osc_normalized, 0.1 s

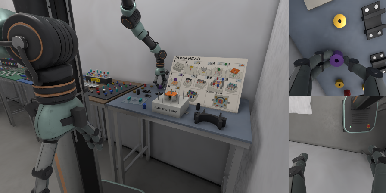R 182 -289 138, 0 0 -100, 0 100 0, 126, tips 0 -75 146, 12 74 147, -12 74 147. L 159 644 31, 0 0 -100, -59 -81 0, 21, tips 0 19 144, 12 -18 146, -12 -19 146. Base. Camera 392 -471 374, -28 89 -35, 95 30 -2

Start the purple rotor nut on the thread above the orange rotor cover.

[0.000, 0.000, 0.000, 0.000, 0.000, 0.000, -1.00, 0.000, 0.000, 0.000, 0.000, 0.000, 0.000, 0.000, 0.000, 0.000, -0.064, -0.089, 0.023, 0.001, 0.001, 0.078, 0.91, 0.000, 0.000, 0.000, 0.000, 0.000, 0.000, 0.000, 0.000, 0.000, 0.000, 0.000, 0.000]
